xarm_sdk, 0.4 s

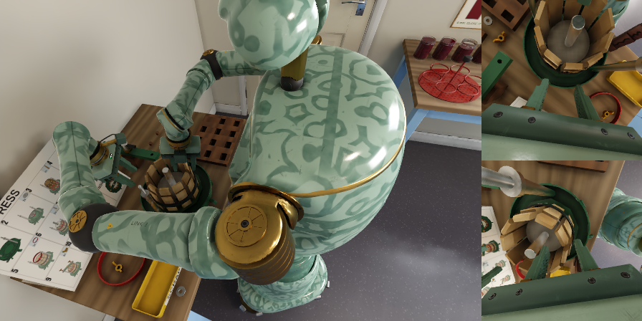R 357 -17 994, 12 5 -99, -91 -38 -13, 46. L 514 57 988, -30 -15 -94, -45 89 0, 48. Base. Camera 15 359 1628, 22 -56 -80, -96 -29 -6
right.set_servo_cartesian([357.4, -16.6, 994.0, -172.4, -0.1, -67.3])
right.set_gripper_position(358)
left.set_servo_cartesian([514.1, 56.6, 987.7, -179.9, -19.7, -153.2])
left.set_gripper_position(367)
base.move(0.0, 0.0, 0.0)

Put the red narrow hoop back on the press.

right.set_servo_cartesian([376.4, -20.6, 1017.1, -175.0, -2.3, -83.8])
right.set_gripper_position(389)
left.set_servo_cartesian([509.5, 90.8, 991.7, -179.9, -17.6, -169.6])
left.set_gripper_position(231)
